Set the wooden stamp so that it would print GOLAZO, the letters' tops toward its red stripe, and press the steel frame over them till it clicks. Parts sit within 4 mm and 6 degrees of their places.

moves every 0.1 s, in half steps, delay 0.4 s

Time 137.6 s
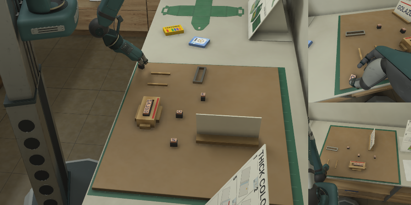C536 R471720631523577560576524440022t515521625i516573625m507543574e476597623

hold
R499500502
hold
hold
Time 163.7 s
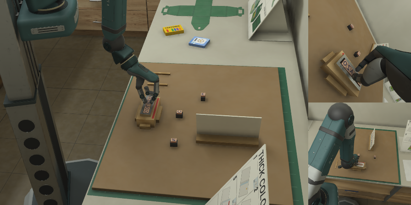C536 R479717554495595470598500482000t516536623i516558624m506543571e457578569

hold
Rt500499500
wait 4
R500504500
R500506500
R500508500
R500508500
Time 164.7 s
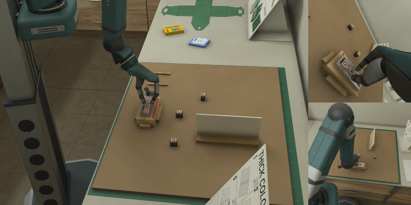C536 R479717554495595470598500482005t515532624i515561626m506543575e457578569

R500512500i500501499
R500514500
R500518500
R500520500
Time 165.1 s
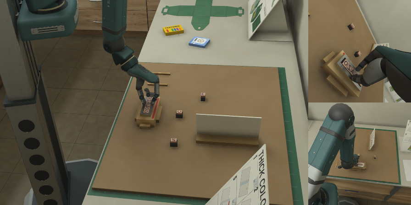C536 R479718554495595470598500482005t515532624i515560626m506543575e458579568

R500522500t501502500i500499500m500500499
R501522503t502506499i501495499m500500497
hold
Rm500500497
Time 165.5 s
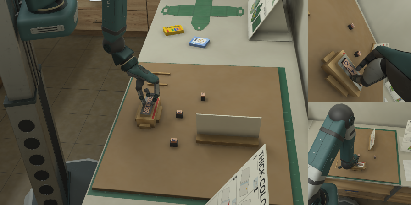C536 R479718554495595470598499481005t514533624i515561625m506544575e458579568

R501524503m500500497
hold
Rm500500497
hold
R501522503m500500497
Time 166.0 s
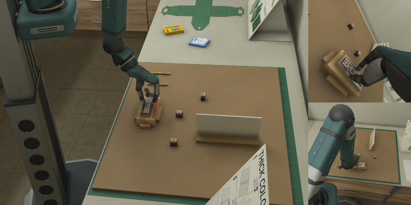C536 R479718554495595469598499481005t514533624i515562625m507544571e458579568

R500512504
R500502504m500500497
R500496504
R498492504t501501500
Rt500495501i499504501m500500502
Rt500486501i499513501m500500504
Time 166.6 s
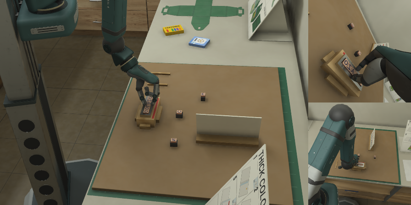C536 R479718554495595470598499481003t514534624i515561625m507544567e458579568

R503500499t500481501i499518501
Rt500484500i500515500m500498505
Rm499500506
Ri500503500
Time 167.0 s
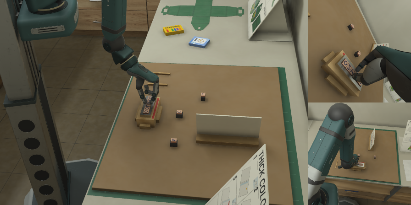C536 R479717554495595470598500482001t515535624i516559625m507544566e458578569

hold
R500502500
R497506501
R497512501
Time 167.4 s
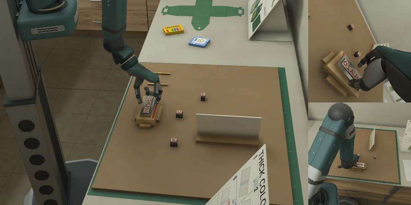C536 R479717554495595470598500482027t515518624i516576625m506543573e458578569

R498516499
R500516500
R500510500
R500504500
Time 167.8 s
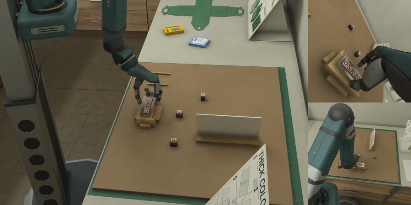C536 R479718554495595470598500482028t515517624i515577625m506544574e458578568

R500502500
Rt500505500i500496500
hold
Rt500505500i500496500
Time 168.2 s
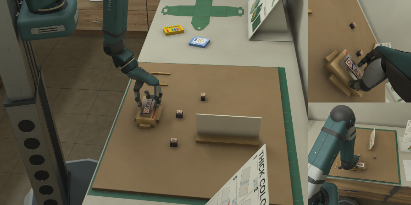C536 R479720554495595470598500482028t515517624i515577625m506544574e459581568

Rt500504500i500496500
Ri500496500
Rt500498500
Rt500501500i500499500
Rt500506499i500495499m500500497
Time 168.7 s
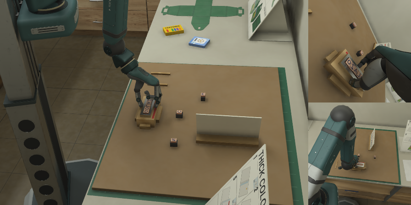C536 R479721554495595470598500482022t515521624i516573625m506544574e459581567

hold
Rt500507499i500494499m500500497
Rt500506499m500500497
R500498500m500500497
R500496500m500500497
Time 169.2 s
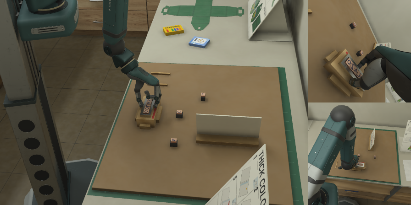C536 R479721554495595470598500482021t515522624i516571625m506544574e459581567

R500496500m500500497
R500496500
Ri501494499m500500497
hold
hold
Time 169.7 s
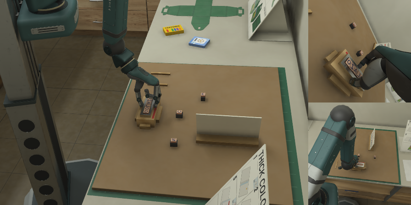C536 R479720554495595470598500482020t515523624i515571625m506544568e459581568

Rt500504500i500496500
Rt500501500i500499500
Rt500499500i500501500m500500501
Rt500497500i500503500
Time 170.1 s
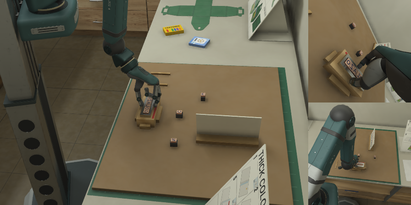C536 R479720554495595470598500482019t515523624i515571625m506544565e459581568

Rt500495500i500505500
hold
Rm500500504
Rt500498500m500500506
Ri500501500m500500506
Rm500500505
R500498500
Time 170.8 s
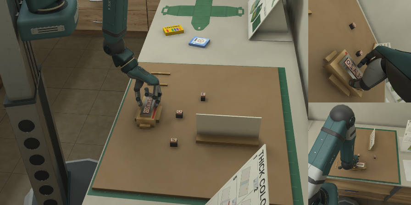C536 R479720554495595470598500482026t515519624i515576626m506544566e459581568

R500490500499500497500
R501480498496500494500
R503464497491500485500
R507446494486500477500
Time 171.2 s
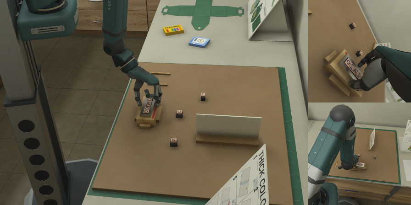C536 R479720554495595470598500482028t515517624i515577626m506544572e459581568

R512428492479500467500
R515418491473500460500
R512424492473500460500
R512438492476500464500
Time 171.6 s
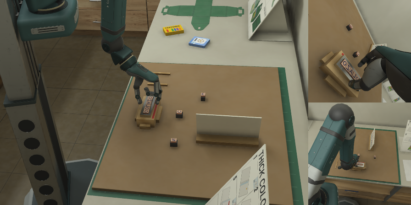C536 R480716554499594467598495482028t515517624i515577626m506544574e458578568

R509462493483500473500
R506482496489500485500
R501494498494500493500
hold
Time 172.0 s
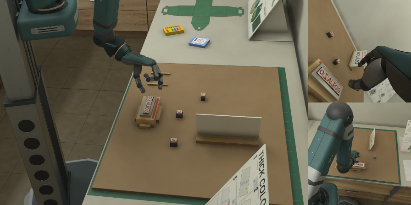C536 R483700552522585453593468485029t515517624i515577626m506544574e456576569

hold
hold
hold
hold
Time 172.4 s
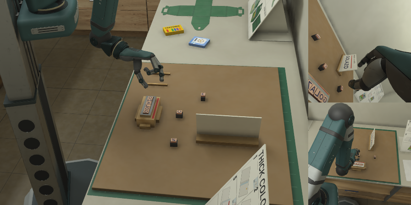C536 R485694550532578446589455488029t515517624i515577626m506544574e458578568

hold
hold
hold
hold
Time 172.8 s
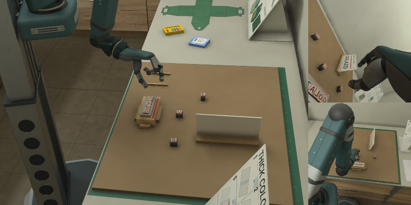C536 R485694550532577445588455488029t515517624i515577626m506544574e458579568

hold
hold
hold
hold
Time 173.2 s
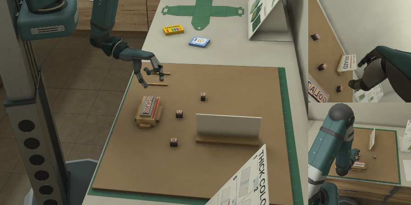C536 R485694550532577445588455488029t515517624i515577626m506544574e458579568

done
